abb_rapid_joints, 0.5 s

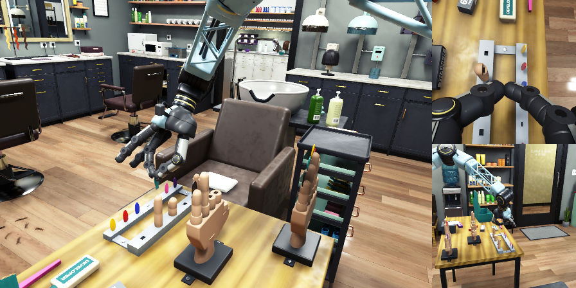R joints -9 64 -39 78 72 79 -54, 843 -20 150, 1 58 -82, 100 3 3, 0, tips 0 -11 174, 30 102 173, 0 9 177, -30 103 173. Torso joints 611. Base. Camera 377 466 493, 48 -80 -37, -85 -53 5
MoveAbsJ [-9.5,63.9,-39.2,77.6,71.6,79.5,-53.6], vmax, fine, tool0;
g_MoveTo 0.0;
Set_thumb [0.0,-10.6,174.3];
Set_index [30.3,102.4,173.1];
Set_middle [0.0,8.6,176.8];
Set_ring [-30.3,103.2,173.0];
Set_torso [610.7];
Set_base [0.0,0.0,0.0];

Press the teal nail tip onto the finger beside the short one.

MoveAbsJ [-17.6,49.7,-43.4,97.8,71.0,76.0,-60.2], vmax, fine, tool0;
Set_thumb [0.0,7.2,165.2];
Set_index [30.3,95.4,176.2];
Set_middle [0.0,-20.5,160.4];
Set_ring [-30.3,98.1,174.8];
Set_base [0.2,0.0,0.0];
